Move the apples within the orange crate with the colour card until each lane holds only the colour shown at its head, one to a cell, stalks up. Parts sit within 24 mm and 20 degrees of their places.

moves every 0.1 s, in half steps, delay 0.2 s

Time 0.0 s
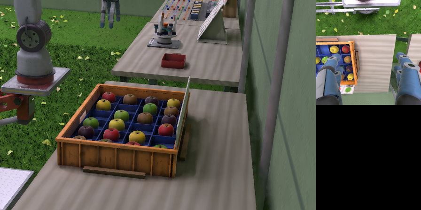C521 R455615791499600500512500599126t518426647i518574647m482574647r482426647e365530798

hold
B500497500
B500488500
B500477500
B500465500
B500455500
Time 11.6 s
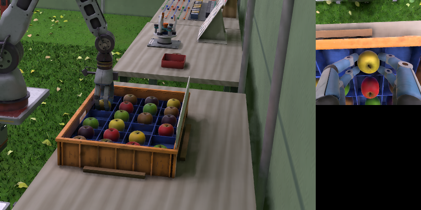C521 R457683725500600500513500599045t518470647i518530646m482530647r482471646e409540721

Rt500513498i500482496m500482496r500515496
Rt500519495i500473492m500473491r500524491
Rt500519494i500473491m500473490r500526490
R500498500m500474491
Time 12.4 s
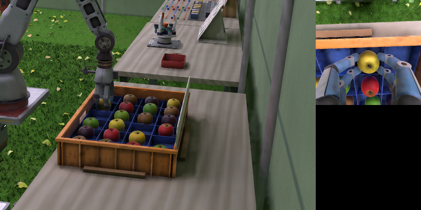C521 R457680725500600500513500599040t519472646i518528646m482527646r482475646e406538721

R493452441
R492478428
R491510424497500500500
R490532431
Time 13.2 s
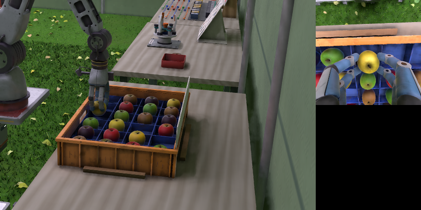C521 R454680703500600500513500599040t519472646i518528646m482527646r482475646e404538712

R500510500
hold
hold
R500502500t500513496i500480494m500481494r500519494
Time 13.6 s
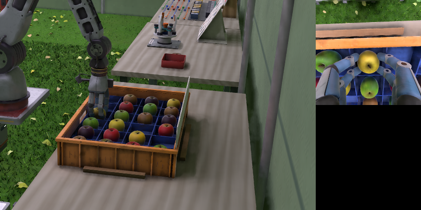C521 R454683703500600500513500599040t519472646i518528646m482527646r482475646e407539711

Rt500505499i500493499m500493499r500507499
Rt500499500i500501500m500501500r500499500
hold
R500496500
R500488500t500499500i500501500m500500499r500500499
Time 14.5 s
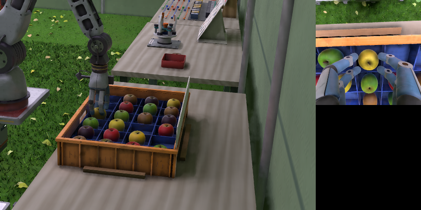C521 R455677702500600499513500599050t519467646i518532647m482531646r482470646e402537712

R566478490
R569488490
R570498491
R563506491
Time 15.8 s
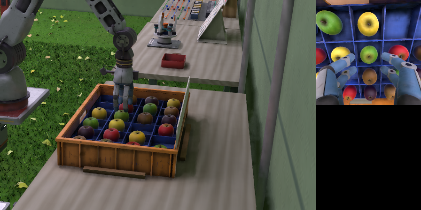C521 R477673699500600499513500599062t518461646i518539646m482539646r482462646e414543710

R497534500t500505500i500495500m500495500r500505500
R498526499t500505500i500495500m500496500r500504500
R500514500t500505500i500495500m500496500r500504500
R500506500t500505500i500495500m500496500r500504500
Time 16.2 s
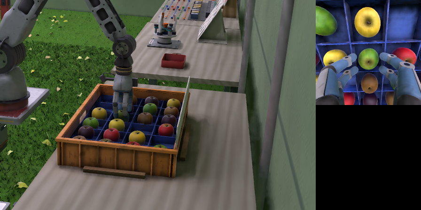C521 R476682699500600500513500599051t518467646i518533647m482534646r482467646e419546709

Rt500501500i500501500m500496500r500504500
R500502500t500499500m500496500r500504500
Ri500501500m500496500r500504500
Rm500496500r500499500
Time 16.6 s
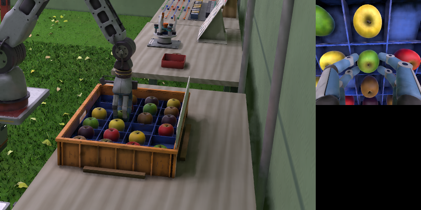C521 R476683699500600500513500599046t518470647i518532647m482529646r482471646e419546709

Rt500503499i500495499r500503499
Rt500511498i500485497m500487497r500514497
Rt500517495i500476493m500477492r500524492
R500498500502498501500t500519494i500474491m500474490r500526491
R500484500
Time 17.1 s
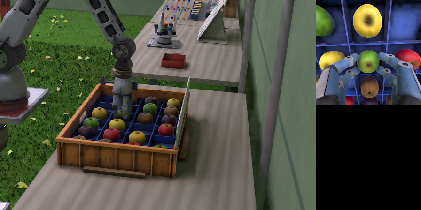C521 R476683699500600500513500599043t518471646i518530646m482526646r482474646e419546709

R499468504500500500500t500517495
R489452527i500475492m500476491
R481446551
R473454570
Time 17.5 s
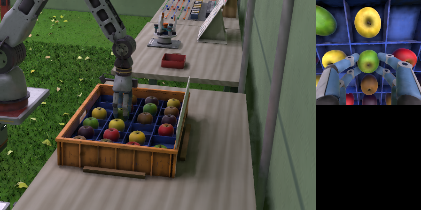C521 R476679700500600500512500599041t519472646i518529646m482524646r482475646e415543711

R470470581
R467486585
R465496587
R467502588
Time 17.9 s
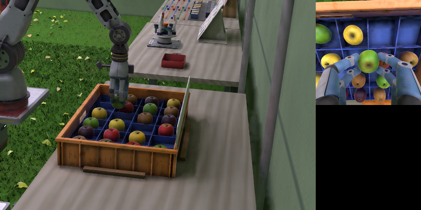C521 R471671713500600499512501599041t519472646i518529646m482524646r482475646e407539717

R468508587
R469522582
R471534576
R477546556
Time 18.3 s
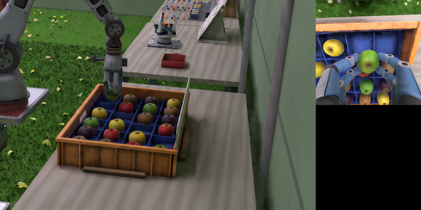C521 R463671734500600499512501599041t519472646i518529646m482524646r482475646e403538726

R485550532
R496538512503500500500
R499522504
R500510500
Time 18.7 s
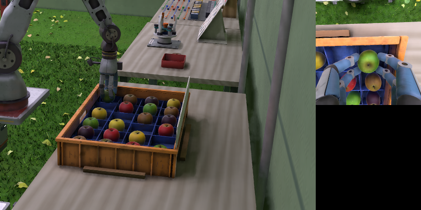C521 R459681744500600499512501599041t519472646i518529646m482524646r482475646e409541731

hold
hold
hold
R500502500t500509498i500487497m500488497r500513497
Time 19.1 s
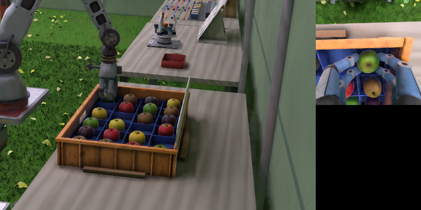C521 R459683744500600501512499599040t519472646i518529646m482524646r482475646e410541731

Rt500501500i500499500m500499500r500501500
Rt500499500i500501500m500501500r500499500
hold
R500496500t500500499i500501500m500501500
R501488498t500499500i500502500r500500499
R503466492500500500500t500496500i500506500m500505500r500496500
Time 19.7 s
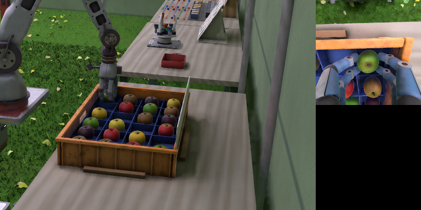C521 R459683744500600501512499599044t519470646i518530646m482526646r482472646e410541731

R513446487503500500500t500490500i500510499m500513500r500489500
R547442486508500499500t500492500i500508500m500512500r500489501
R583454488508500499500i500504500m500508500
R604472487508500499500
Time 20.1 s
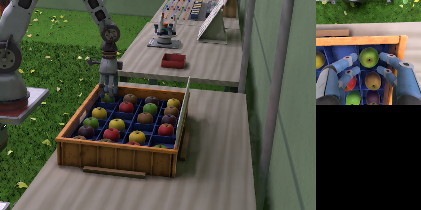C521 R461675742500600502512498599058t519463646i518537646m482534646r482466646e404538727

R610486489508500499500r500499500
R613498489511500499500
R613500489511500499500
R612500486510500497500
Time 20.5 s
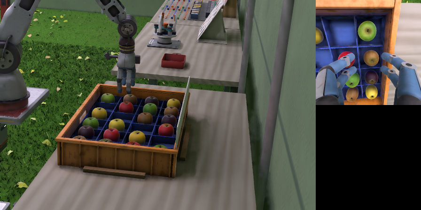C521 R483669740501600509512491599062t519461646i518539646m482539646r482461647e416544725

R612500486510500497500
R612502486510500497500
R610502489510502497500
R593504491507500498500
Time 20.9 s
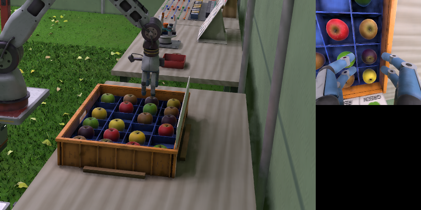C521 R507669738501599517512483598062t519461646i518539646m482539646r482461647e432554722

R570508491507500498500
R539512495
R513512500
R500508503
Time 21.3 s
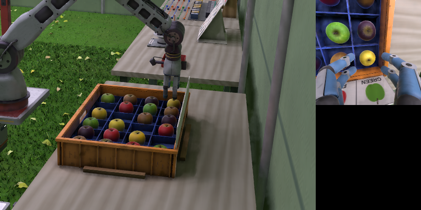C521 R524670736502598522512478597062t519461646i518539646m482539646r482461647e441563721

hold
hold
hold
R500522503t500503500i500497500m500497500r500503500
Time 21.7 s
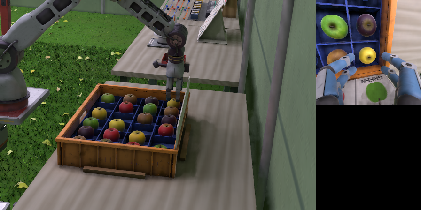C521 R526672736503597522512478597062t519461646i518539646m482539646r482461647e442564720

R501542506t500505500i500495500m500495500r500505500
R501550508i500495500r500505500
R501538506t500504500i500495500m500495500r500505500
R499530504t500504500i500495500m500495500r500505500
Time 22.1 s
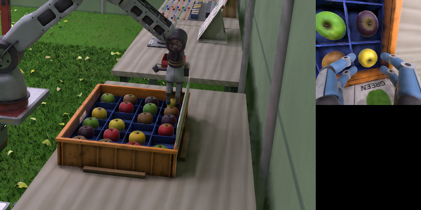C521 R526678737502597522512477597056t519464646i518536646m482536646r482464647e444566721

R499522504t500504500i500496500m500496500r500505500
R500510503t500504500i500496500m500496500r500505500
Rt500504500i500501500m500496500r500505500
Rt500504500m500501500r500499500
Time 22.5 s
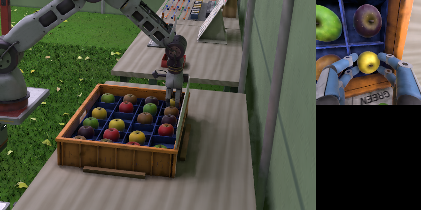C521 R526683738503597523512477597044t519469646i518529646m482529646r482470647e446569721

Rt500502500i500496500m500496500r500505499
Rt500509498i500484496m500485496r500515496
Rt500515495i500475492m500475492r500525492
Rt500518495i500473491m500474491r500527491
Rt499517495r500527491
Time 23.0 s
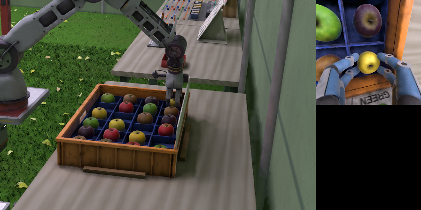C521 R526683738503597522512477597038t519473646i518527646m482526646r482472646e446569721

R500498500i500475492
R500486500
R498468499
R486444489
R470428477
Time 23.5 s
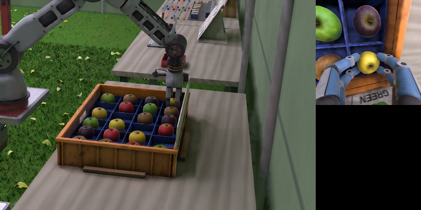C521 R526680738503597522512477597038t519473646i518526646m482526646r482472646e445568721

R453432463
R440450456
R429472448
R426486445
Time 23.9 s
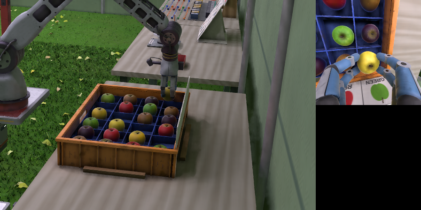C521 R517667731503597522512477597038t519473646i518526646m482526646r482472646e434557718

R424496441
R423498443
R423500443
R425502444
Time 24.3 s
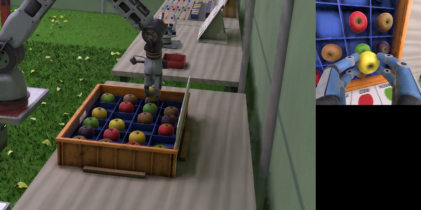C521 R500665719503597523512477597038t519473646i518526646m482526646r482472646e423548712

R426510442
R429522445
R435542450
R445558460
